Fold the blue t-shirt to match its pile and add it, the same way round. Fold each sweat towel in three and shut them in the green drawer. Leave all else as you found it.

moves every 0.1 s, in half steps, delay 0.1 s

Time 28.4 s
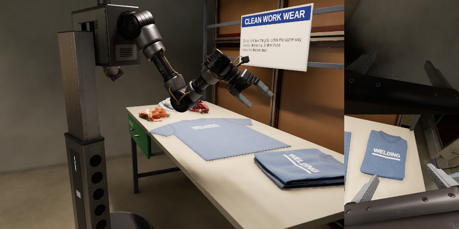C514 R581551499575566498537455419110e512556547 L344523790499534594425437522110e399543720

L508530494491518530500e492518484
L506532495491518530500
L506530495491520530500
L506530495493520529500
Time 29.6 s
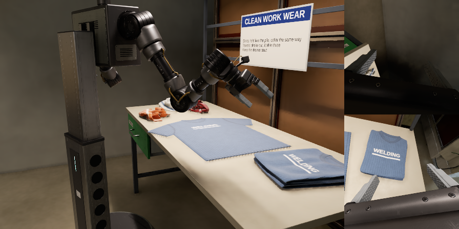C514 R581550499575566498537455419110e512556546 L349542786511551585494415552110e396551711

L506530492495524528500
L505532493495524528500
L505532493495524528500
L508530494496524527500
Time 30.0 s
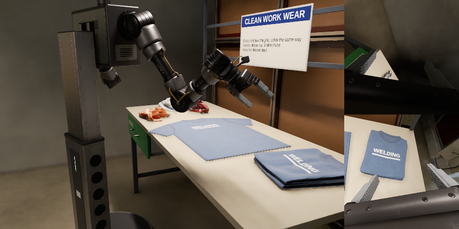C514 R581550499575566498537455419110e512556546 L350548785514558581521419554110e396553709

L508530494496526527500
L506530492496526527500
L505530493497526528500
L505530493497526528500
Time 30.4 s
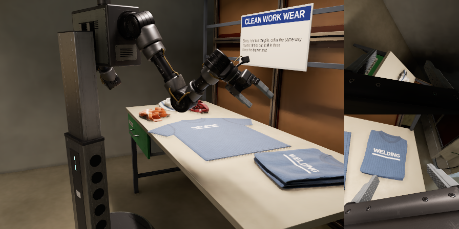C514 R581551499575566498537455419110e512556546 L352555783517563576547427550110e396554706

L505530493496528527500
L506530492498528525500
L506530492498528525500
L508530494498528525500
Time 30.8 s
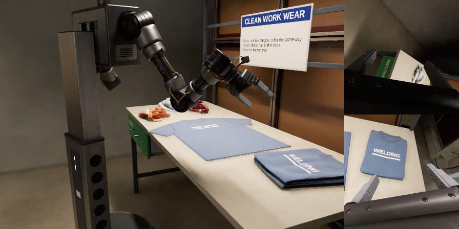C514 R581550499575566498537455419110e512556546 L353561782519567571569439539110e396555704

L505530493498528525500
L505528493499528524500
L505530493498530525500
L506530492496530524500
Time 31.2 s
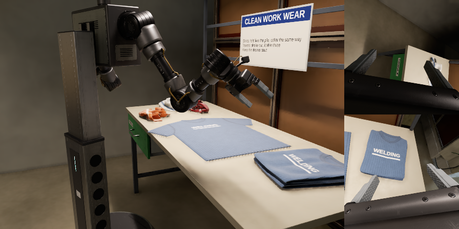C514 R581550499575566498537455419110e512556546 L354567780521572566585454524110e397556702

L506530492498530523500
L506530492498530523500
L505530493498532523500
L505530493498532523500
